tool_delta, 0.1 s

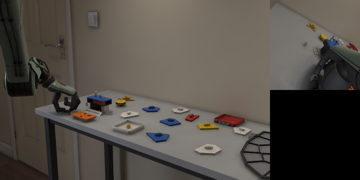R -312 498 1598, 7 100 2, 96 -7 28, 7, tips 22 36 128, 25 71 130, 8 53 76, -13 52 68. Camera 499, 0 24 97, 100 1 0

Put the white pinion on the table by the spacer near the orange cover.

R500501485500500500505t500497500i499505500m500499504r500499503
